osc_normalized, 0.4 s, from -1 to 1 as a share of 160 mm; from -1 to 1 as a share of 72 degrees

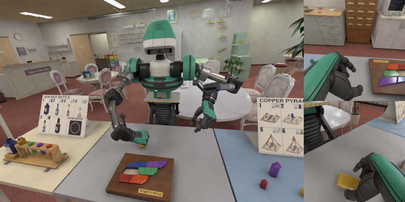R 412 -70 49, -51 -21 -84, -38 93 0, 33, tips 15 13 125, 15 77 125, 6 44 74, -10 41 66, -21 39 59. L 487 224 213, 21 -57 -80, -94 -35 0, 23, tips 15 -21 124, 15 -73 125, 7 -44 74, -10 -40 66, -21 -39 60. Base. Camera 1053 173 579, -90 -23 -38, -22 97 -7

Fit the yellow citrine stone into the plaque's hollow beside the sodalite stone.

[-0.038, -0.015, -0.024, -0.012, 0.027, 0.005, 0.29, 0.000, -0.001, -0.005, 0.000, -0.002, 0.005, 0.000, 0.000, 0.007, 0.000, 0.000, 0.000, 0.000, 0.000, 0.000, 0.000, 0.000, 0.000, 0.000, 0.000, 0.000, 0.52, 0.000, 0.000, 0.000, 0.000, 0.000, 0.000, 0.000, 0.000, 0.000, 0.000, 0.000, 0.000, 0.000, 0.000, 0.000, 0.000, 0.000, 0.000]
